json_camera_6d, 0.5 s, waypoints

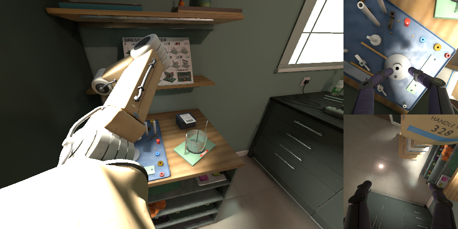R 308 200 -56, 0 86 52, -49 -45 75, 126, tips 0 -74 146, 0 74 147. L -209 116 642, 10 79 60, 74 34 -58, 32, tips 0 25 146, 0 -24 146. Base. Head 61 31. Camera 568, 0 -86 -52
{"right": {"position": [0.308, 0.200, -0.056], "rotation": [-0.873, 0.252, -0.418, -0.488, -0.452, 0.746], "gripper": 0.126, "thumb": [0.000, -0.074, 0.146], "index": [0.000, 0.074, 0.147]}, "left": {"position": [-0.209, 0.116, 0.642], "rotation": [0.662, -0.506, 0.553, 0.742, 0.340, -0.577], "gripper": 0.032, "thumb": [0.000, 0.025, 0.146], "index": [0.000, -0.024, 0.146]}, "base": [0.000, 0.000, 0.000], "head": [1.060, 0.543]}

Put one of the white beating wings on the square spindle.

{"right": {"position": [0.307, 0.200, -0.056], "rotation": [-0.873, 0.253, -0.418, -0.489, -0.452, 0.746], "gripper": 0.126, "thumb": [0.000, -0.074, 0.146], "index": [0.000, 0.074, 0.147]}, "left": {"position": [-0.365, 0.198, 0.664], "rotation": [0.623, -0.463, 0.630, 0.781, 0.326, -0.533], "gripper": 0.033, "thumb": [0.000, 0.025, 0.146], "index": [0.000, -0.024, 0.146]}, "base": [0.000, 0.000, 0.000], "head": [1.060, 0.540]}
